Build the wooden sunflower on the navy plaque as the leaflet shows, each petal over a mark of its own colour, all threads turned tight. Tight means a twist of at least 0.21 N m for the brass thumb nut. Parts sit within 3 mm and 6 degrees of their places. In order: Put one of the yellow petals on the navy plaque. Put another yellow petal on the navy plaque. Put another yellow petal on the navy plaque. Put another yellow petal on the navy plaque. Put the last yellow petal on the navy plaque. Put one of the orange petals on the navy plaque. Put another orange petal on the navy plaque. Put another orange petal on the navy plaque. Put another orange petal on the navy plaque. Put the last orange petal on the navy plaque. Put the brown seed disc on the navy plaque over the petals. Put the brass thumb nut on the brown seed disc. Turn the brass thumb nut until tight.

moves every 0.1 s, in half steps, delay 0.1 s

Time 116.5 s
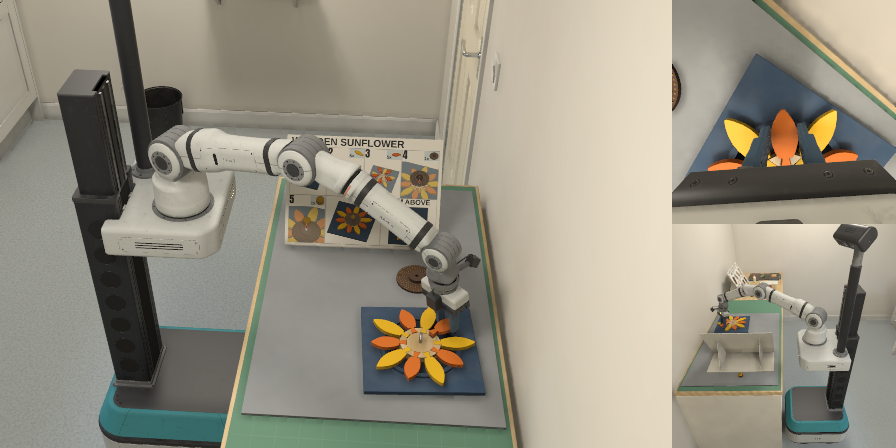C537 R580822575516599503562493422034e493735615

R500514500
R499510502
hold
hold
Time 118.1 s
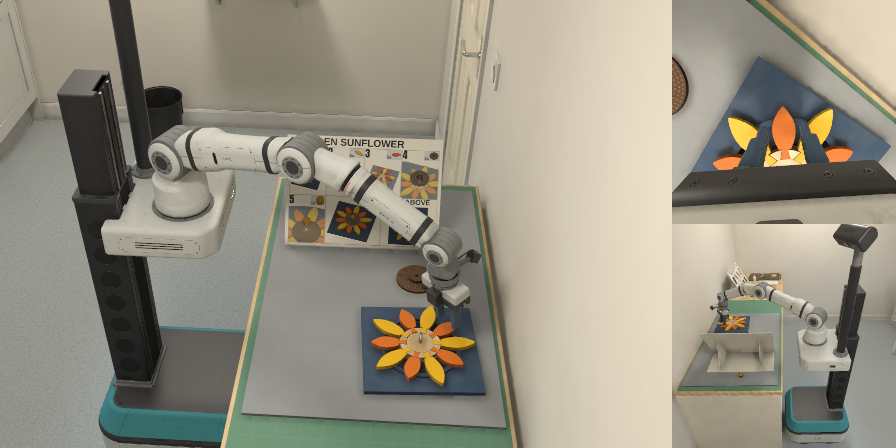C537 R580817575516599504562493422040e493733615

hold
hold
R494500517497490501516
R488500539495476502500
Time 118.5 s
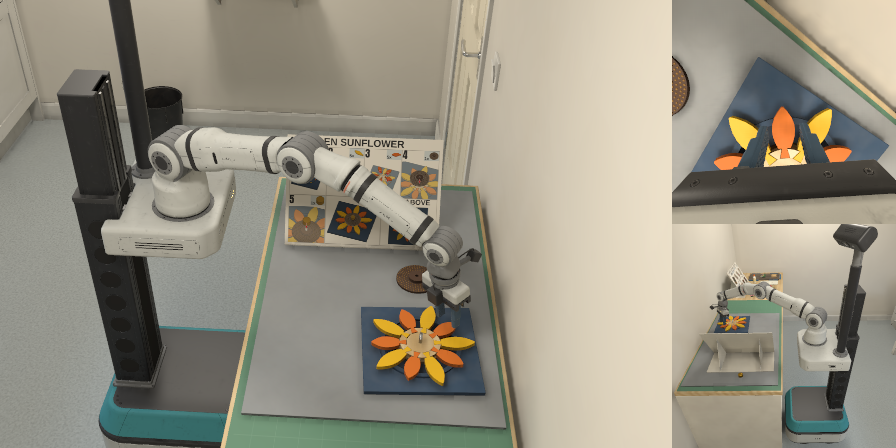C537 R580817575516599504563493422040e493733615

R482498565494460504500
R476498580493448505500
R474498590492442507500
R472498593492442507500
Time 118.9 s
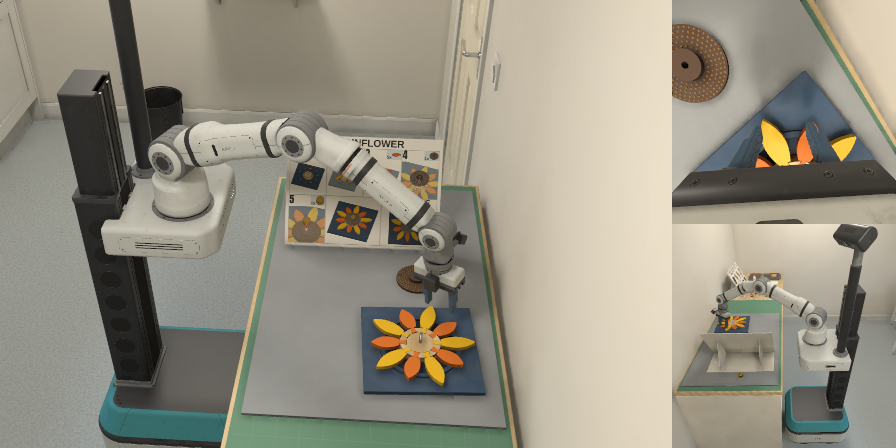C537 R575817592511599503587492451056e492720624

R473500591492442507500
R473500591494440508500
R475498592496440509500
R474500590496442507500
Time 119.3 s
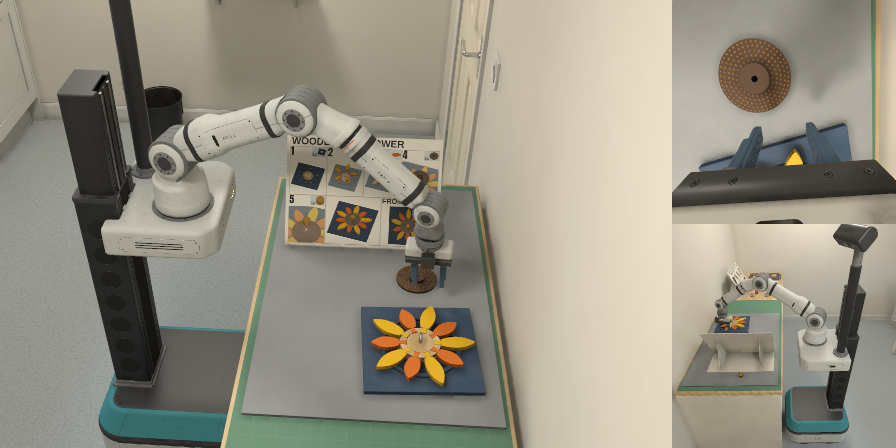C537 R569817611505600501600495493056e491711635

R477504578498450508500
R483508561499462506500
R489510535500476504500
R495510515
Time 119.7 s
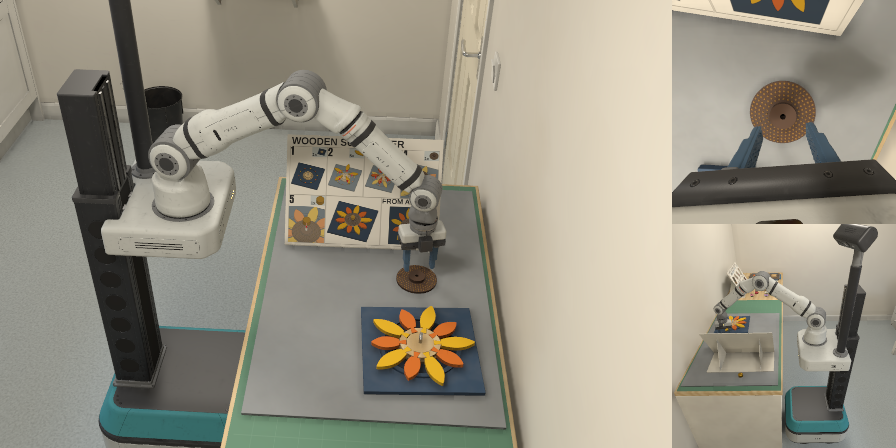C537 R565819624500600500598500522056e491707642

R498506504500498500500
hold
hold
hold
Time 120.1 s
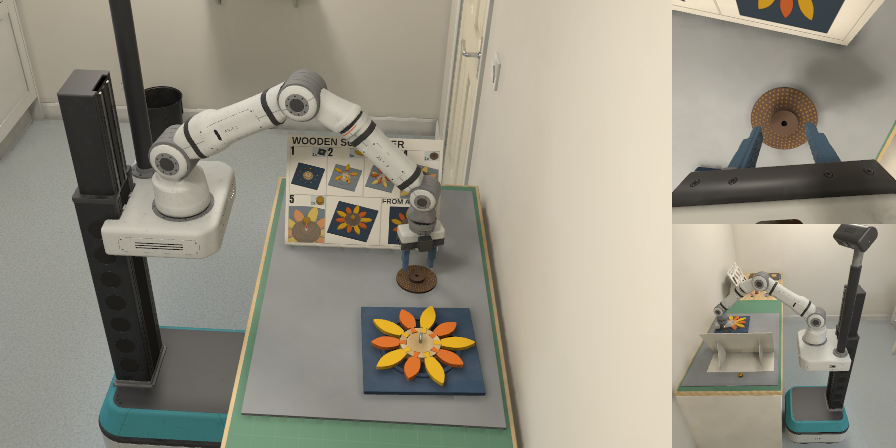C537 R565820625500600500597500523056e491708642

R501514498
R501532498
R499542497
R501538498
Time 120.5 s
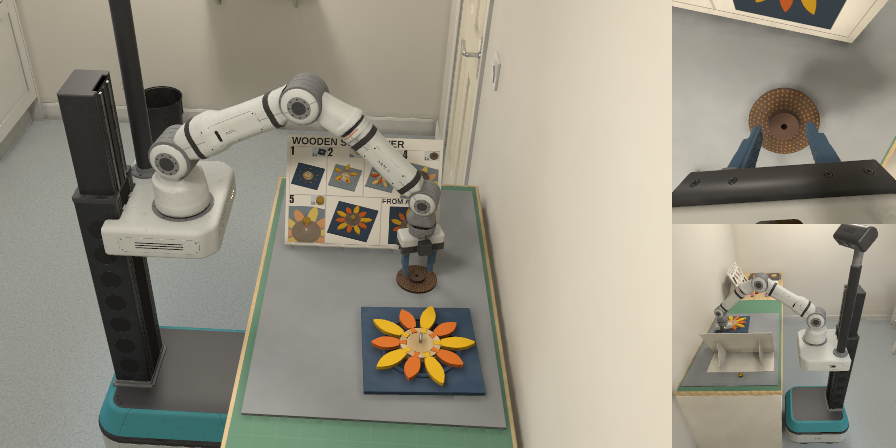C537 R565825624500600500597500523056e493711641

R500524500
hold
hold
R498498499500500500477
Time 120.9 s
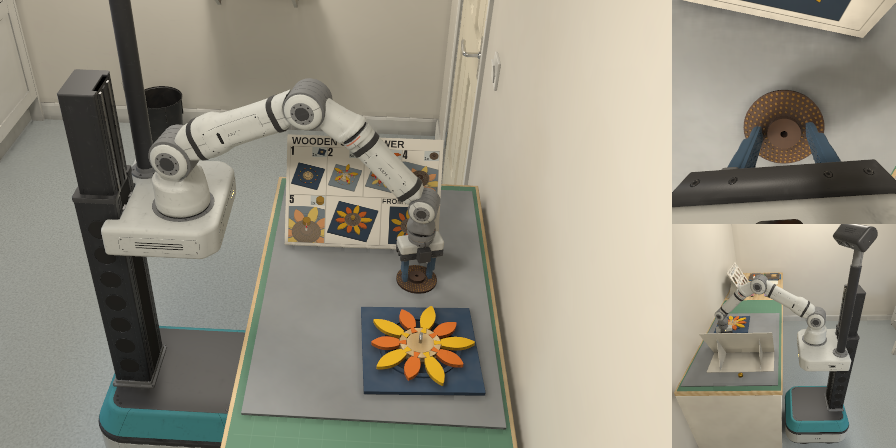C537 R565828624500600500597500523056e494713641

hold
hold
hold
hold
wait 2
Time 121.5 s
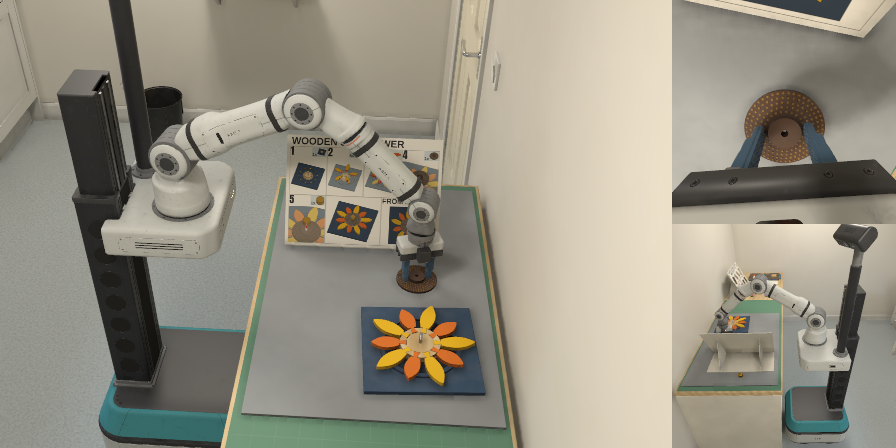C537 R565828624500600500597500523042e494713641

hold
hold
hold
R500480500
R501458498
